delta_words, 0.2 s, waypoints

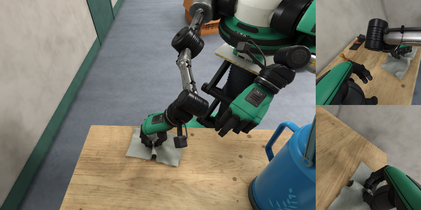R -40 550 326, -1 100 -1, -98 -1 18, 0, tips 17 43 121, 23 59 124, 6 57 123, -10 43 56, -22 42 51. L 166 442 317, -22 97 6, 67 10 74, 38, tips 15 -21 124, 24 -73 125, 6 -74 125, -10 -40 66, -21 -39 59. Camera 1464, -4 74 67, 100 5 0

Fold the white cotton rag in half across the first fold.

R right 2 up 3 tipright 1 close 1t500506498i499495499m500496499r500500500l500500500 L left 1 near 1 tipaway 0 open 1t500500500r500500500l500500500
